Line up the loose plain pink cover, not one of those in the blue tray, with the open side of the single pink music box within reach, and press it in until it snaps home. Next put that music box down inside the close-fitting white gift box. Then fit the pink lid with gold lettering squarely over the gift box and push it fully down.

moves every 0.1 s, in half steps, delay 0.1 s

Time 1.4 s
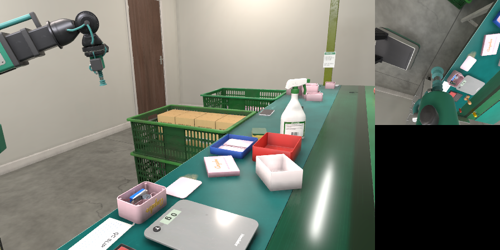C515 R425524474509599513598489519040e399484461

hold
R508506494501500494500
R521516488503500486500
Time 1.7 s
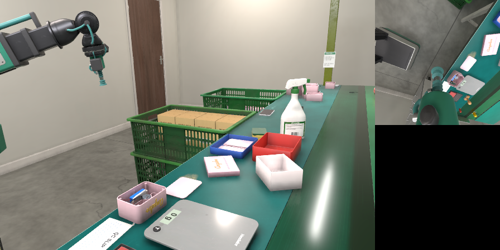C515 R426524474510599514597488519040e398484460

R536530478503502476500
R549540469505502468500
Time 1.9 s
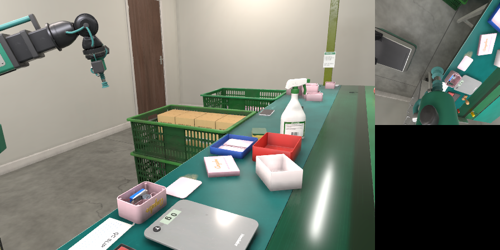C515 R430527472518597515596479519040e398487458

R557544466503502462500
R558546465502504460500
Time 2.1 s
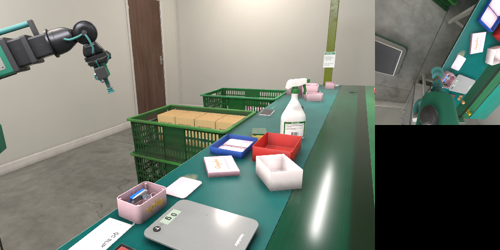C515 R436532468531594516593466517040e397493455

R557546466500504461500
R556546464499504460500
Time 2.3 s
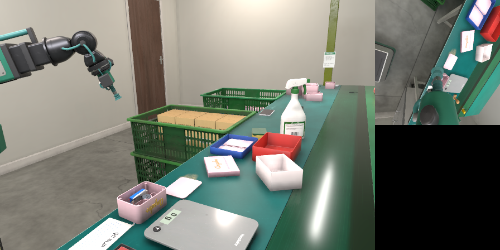C515 R441536465541590516589456516040e397496453

R553542468499504460500
R553544468498504458500
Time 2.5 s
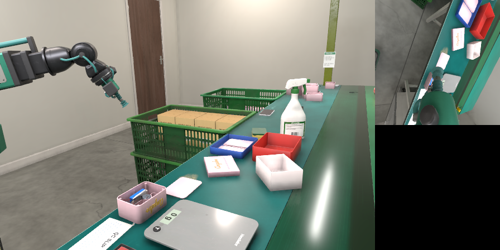C515 R446541462554583515582444515040e396503450

R551544468497504461500
R551544468496504462500
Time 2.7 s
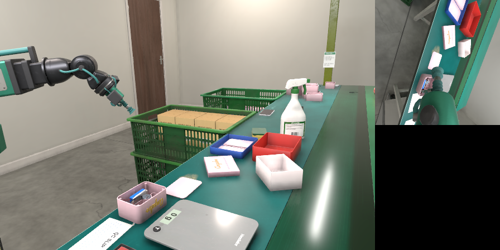C515 R452546458566574514572432514040e396510448

R552544469494504480500
R553548468493502507500
